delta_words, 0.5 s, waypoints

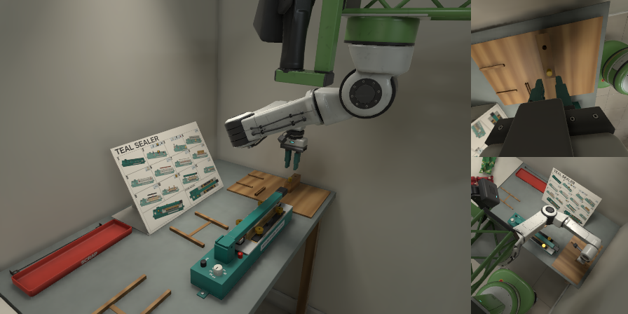R 246 494 1154, 0 100 0, 84 0 -54, 26. Base. Camera 617, 1 37 93, 100 -3 0

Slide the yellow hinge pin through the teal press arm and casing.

R down 53 tipaway 0 B500500500
